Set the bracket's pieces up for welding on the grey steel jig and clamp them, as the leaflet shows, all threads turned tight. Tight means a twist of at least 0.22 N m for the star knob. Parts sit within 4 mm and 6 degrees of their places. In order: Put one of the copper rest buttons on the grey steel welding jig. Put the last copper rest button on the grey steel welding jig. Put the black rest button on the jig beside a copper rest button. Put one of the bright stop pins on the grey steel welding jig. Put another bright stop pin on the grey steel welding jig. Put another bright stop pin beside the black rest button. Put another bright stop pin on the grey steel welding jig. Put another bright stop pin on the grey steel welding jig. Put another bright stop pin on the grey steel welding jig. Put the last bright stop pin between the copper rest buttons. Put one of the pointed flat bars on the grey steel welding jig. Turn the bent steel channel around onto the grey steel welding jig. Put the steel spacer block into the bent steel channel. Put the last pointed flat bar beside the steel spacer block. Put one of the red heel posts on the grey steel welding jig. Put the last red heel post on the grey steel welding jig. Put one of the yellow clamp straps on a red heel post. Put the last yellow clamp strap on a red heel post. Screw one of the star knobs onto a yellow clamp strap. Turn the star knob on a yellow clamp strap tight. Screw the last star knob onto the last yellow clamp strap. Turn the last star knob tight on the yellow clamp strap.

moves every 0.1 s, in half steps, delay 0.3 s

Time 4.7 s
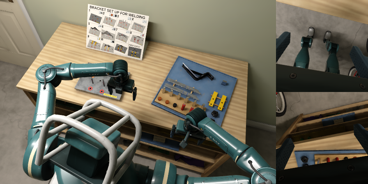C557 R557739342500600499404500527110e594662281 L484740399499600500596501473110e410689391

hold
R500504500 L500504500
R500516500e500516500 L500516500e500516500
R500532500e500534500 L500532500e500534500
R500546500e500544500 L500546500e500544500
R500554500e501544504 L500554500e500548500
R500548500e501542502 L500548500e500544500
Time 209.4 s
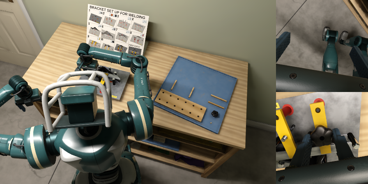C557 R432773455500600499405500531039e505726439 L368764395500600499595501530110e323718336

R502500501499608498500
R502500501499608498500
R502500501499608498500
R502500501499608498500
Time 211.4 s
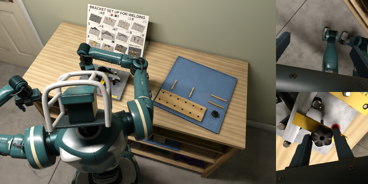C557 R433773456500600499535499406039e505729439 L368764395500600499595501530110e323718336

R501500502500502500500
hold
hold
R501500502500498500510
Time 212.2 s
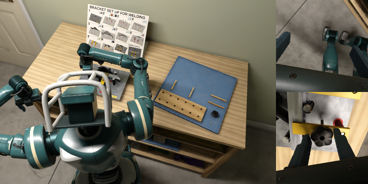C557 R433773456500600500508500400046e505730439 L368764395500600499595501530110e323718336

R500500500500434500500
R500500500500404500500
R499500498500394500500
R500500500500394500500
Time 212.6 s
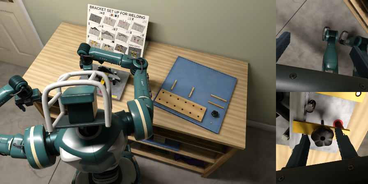C557 R433773456500600500522499402047e505730439 L368764395500600499595501530110e323718336

R500500500500394500500
R500500500500392500500
R500500500500392500500
R500500500500394500500
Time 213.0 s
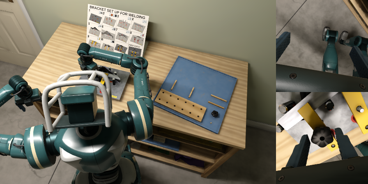C557 R433773456500600499585499447047e505729439 L368764395500600499595501530110e323718336

R500500500501394502500
R500500500501394502500
R500500500500394500500
R499500498500394500500
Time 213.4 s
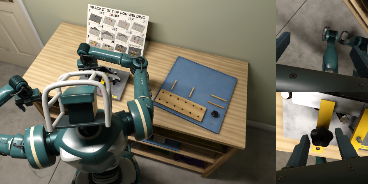C557 R433773456501600499597500525047e505728439 L368764395500600499595501530110e323718336

R500500500500394500500
R500500500500394500500
R500500500500394500500
R500500500500392500500
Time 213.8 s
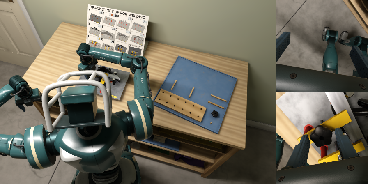C557 R433773456500600499549501587047e505727439 L368764395500600499595501530110e323718336

R500500500500394500500
R500500500500394500500
R500500500500394500500
R500500500500394500500
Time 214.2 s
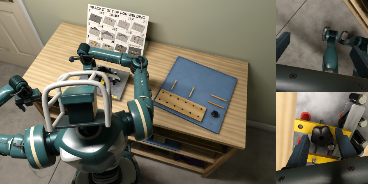C557 R433773456501600499471501596047e505727439 L368764395500600499595501530110e323718336

R500500500500394500500
R500500500500394500500
R500500500500394500500
R500500500500394500500
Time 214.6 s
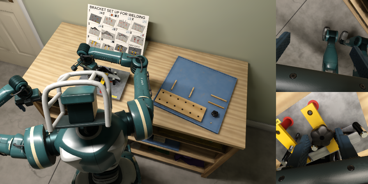C557 R433773456501600500411501546047e505726439 L368764395500600499595501530110e323718336

R500500500500392500500
R500500500500394500500
R500500500500394500500
R500500500500418500500
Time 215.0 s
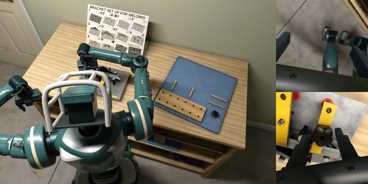C557 R433773456500600500406500467047e505726439 L368764395500600499595501530110e323718336

R500500500500460500500
hold
hold
R500500500500500500460
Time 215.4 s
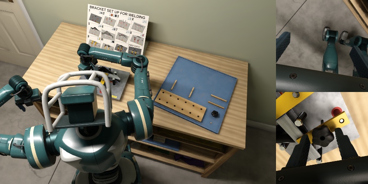C557 R433773456500600500446500416047e505725439 L368764395500600499595501530110e323718336

R500500500500500500460
R500500500500500500460
R501500502500502500490
R501500502500508500490
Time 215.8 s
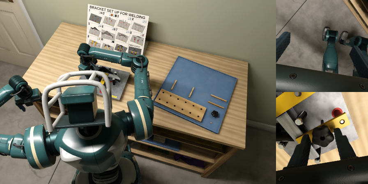C557 R433773455500600500448500415040e505725439 L368764395500600499595501530110e323718336

R501500502500546500490
R501500502500586500500
R501500502500604500500
R501500502500606500500
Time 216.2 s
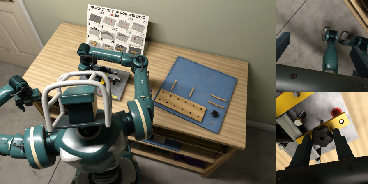C557 R433773455500600500442500418039e505726439 L368764395500600499595501530110e323718336

R501500502500608500500
R501500502500608500500
R501500502500610500500
R501500502500610500500
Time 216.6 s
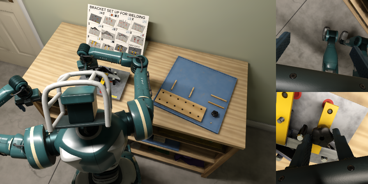C557 R433773455500600500402500481039e505726439 L368764395500600499595501530110e323718336

R501500502500608500500
R501500502498606501500
R502500501498608501500
R502500501500608500500
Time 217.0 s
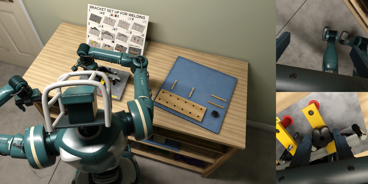C557 R432773455501600500418500558039e505726439 L368764395500600499595501530110e323718336

R502500501499608498500
R502500501499608498500
R502500501499608498500
R502500501499608498500
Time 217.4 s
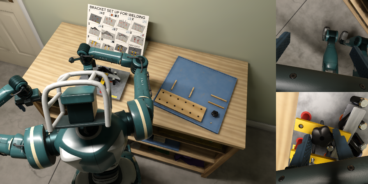C557 R432774455500600499485501599039e505727439 L368764395500600499595501530110e323718336

R502500501498608501500
R502500501498608501500
R502500501498608501500
R501500502500608500500
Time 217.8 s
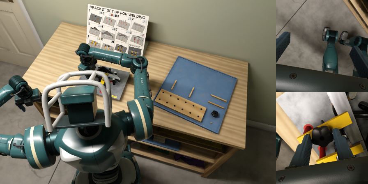C557 R432774456500600500561500579039e505727439 L368764395500600499595501530110e323718336

R501500502500608500500
R501500502500608500500
R501500502500606500500
R501500502500608500500
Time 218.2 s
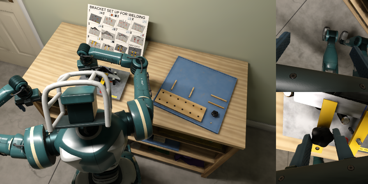C557 R432774456500600500599500510039e505728439 L368764395500600499595501530110e323718336

R501500502500608500500
R501500502500606500500
R501500502500608500500
R501500502500600500500
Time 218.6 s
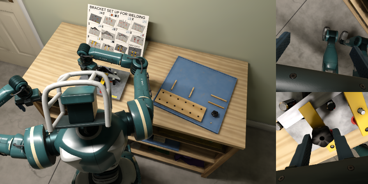C557 R433774456500600500576500435039e505729439 L368764395500600499595501530110e323718336

R501500502500562500500
R501500502500522500500
hold
hold
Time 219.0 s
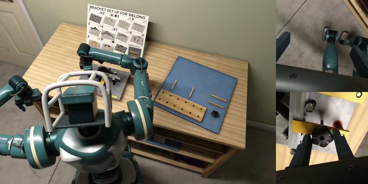C557 R433774456500600500513500401039e505730439 L368764395500600499595501530110e323718336

R501500502500500500510
R501500502500500500508
hold
hold
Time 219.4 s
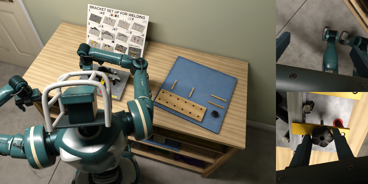C557 R433774456500600500509500400039e505730439 L368764395500600499595501530110e323718336

R500498500500492500500
R500500500500458500500
R500500500500420500500
R500500500500402500500
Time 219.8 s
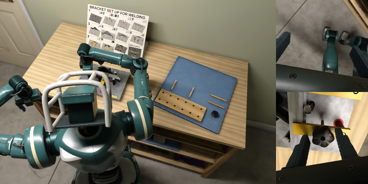C557 R433774456500600500509500400047e505730439 L368764395500600499595501530110e323718336

R499500498500398500500
R499500498500398500500
R500500500500398500500
R501500502500398500500
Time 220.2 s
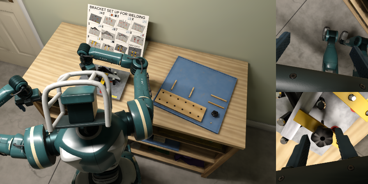C557 R433774456500600500563499423047e505729439 L368764395500600499595501530110e323718336

R500500500500398500500
R500500500500398500500
R500500500500398500500
R500500500500398500500
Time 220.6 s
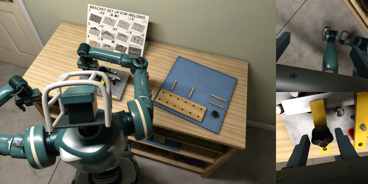C557 R433774456500600499599499489047e505728439 L368764395500600499595501530110e323718336

R500500500500398500500
R500500500498398501500
R500500500498400501500
R500500500501400502500
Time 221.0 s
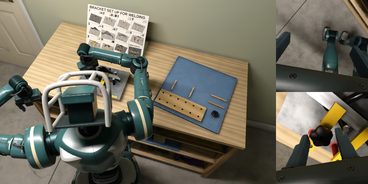C557 R433774456501600500579500562047e505727439 L368764395500600499595501530110e323718336

R500500500501398502500
R500500500500398500500
R500500500500398500500
R500500500500398500500
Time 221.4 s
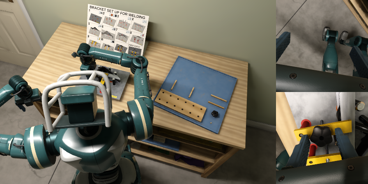C557 R433774456500600499514501599047e505727439 L368764395500600499595501530110e323718336

R500500500500398500500
R500500500500398500500
R500500500500400500500
R500500500500398500500
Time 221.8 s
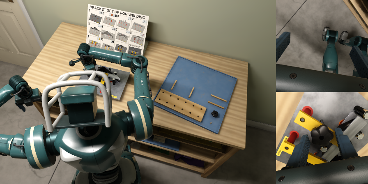C557 R433774456501600499440501580047e505726439 L368764395500600499595501530110e323718336

R500500500500398500500
R500500500500398500500
R500500500500406500500
R500500500500442500500
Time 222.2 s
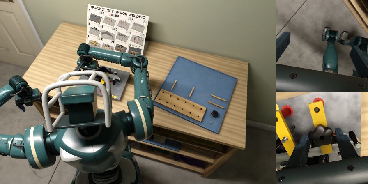C557 R433774456501600500401501516047e505726439 L368764395500600499595501530110e323718336

R500500500500478500500
hold
hold
R500500500500502500460
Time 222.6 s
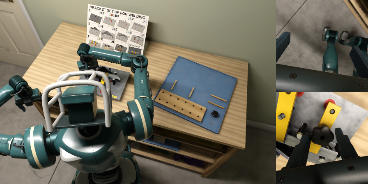C557 R433774456501600500407500462047e505726439 L368764395500600499595501530110e323718336

R500500500500502500460
R500500500500500500460
R502500501500500500460
R502500499500508500500
R502500499500544500500
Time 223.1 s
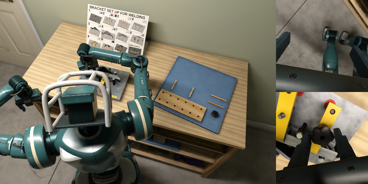C557 R432774456500600500407500462040e505726439 L368764395500600499595501530110e323718336

R502500499500582500500
R502500499500600500500
R502500499500604500500
R502500499500604500500
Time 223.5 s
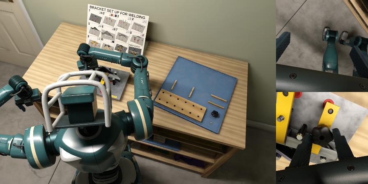C557 R432774456500600500403500475039e505726439 L368764395500600499595501530110e323718336

R500500500500604500500
R500500500500604500500
R500500500500604500500
R500500500500604500500
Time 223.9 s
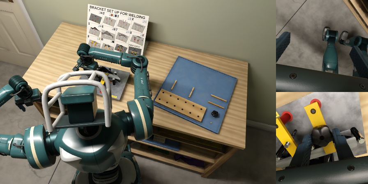C557 R433774456500600500413501549039e505726439 L368764395500600499595501530110e323718336

R501500502500602500500
R501500502500602500500
R501500502500604500500
R501500502500604500500
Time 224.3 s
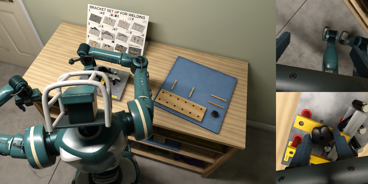C557 R433774456501600500473501596039e505727439 L368764395500600499595501530110e323718336

R501500502500602500500
R501500502500604500500
R501500502500604500500
R501500502500604500500
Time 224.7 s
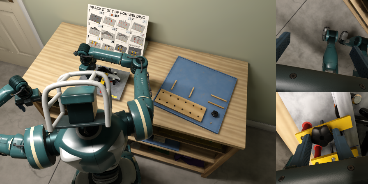C557 R433774455500600499548500588039e505727439 L368764395500600499595501530110e323718336

R501500502500600500500
R501500502500576500500
R501500502500550500500
R501500502500536500500
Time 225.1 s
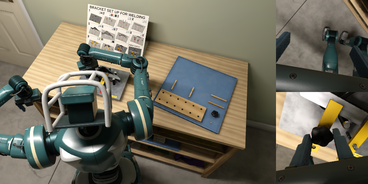C557 R433774455500600499595500530039e505728439 L368764395500600499595501530110e323718336

R502500499500532500500
R502500499500532500500
R500500500500534500500
R500500500500536500500
